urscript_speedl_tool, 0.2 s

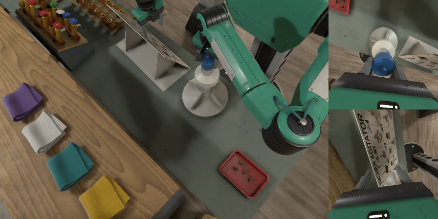R -133 762 688, 1 100 0, 78 -1 63, 74. L 81 758 508, 1 100 0, -80 0 60, 57. Camera 1076, -10 92 39, 99 11 0

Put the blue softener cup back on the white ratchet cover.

speedl(in_tool([0.000, 0.000, 0.000, 0.00, 0.00, 0.00]), a=5) # right
rq_move(83) # right
speedl(in_tool([0.002, -0.001, 0.054, 0.00, 0.00, 0.00]), a=5) # left
rq_move(144) # left
